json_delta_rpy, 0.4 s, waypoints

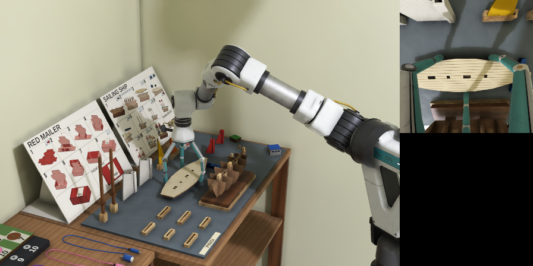R 262 -765 36, 0 0 -100, -100 -1 0, 130, tips 0 -72 200, 61 35 200, -62 35 200. Base. Camera 1321 961 1118, -50 -76 -41, -84 54 1

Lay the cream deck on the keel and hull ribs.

{"arm": {"position": {"x": -0.1, "y": -0.1, "z": -0.7}, "grip": 0.63, "thumb": {"thumb_x": 0.0, "thumb_y": 12.0, "thumb_z": -0.6}, "index": {"index_x": -9.3, "index_y": -4.5, "index_z": -0.7}, "middle": {"middle_x": 10.0, "middle_y": -5.9, "middle_z": -0.7}}, "base": {"forward": 0.0, "left": -0.2, "turn_left": 0.0}}
